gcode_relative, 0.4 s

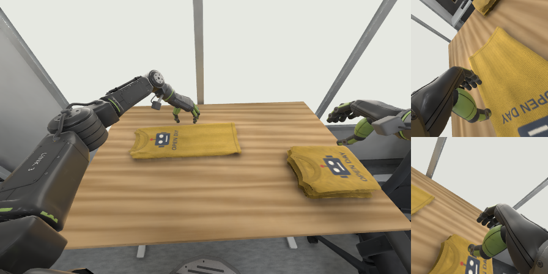R 471 -306 238, 33 8 -94, 94 10 33, 55, tips 15 12 124, 21 81 125, 4 82 125, -12 82 121, -28 85 110. L 652 176 74, 14 3 -99, -19 98 0, 60, tips 15 -9 124, 21 -84 125, 4 -85 126, -12 -85 121, -27 -87 109. Base. Head 8 45. Camera 103 10 533, 70 10 -71, 14 -99 0

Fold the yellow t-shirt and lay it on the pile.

T1 G91 G1 X4.5 Y21.2 Z-2.6 A9.7 B3.7 C-2.4 S54.6
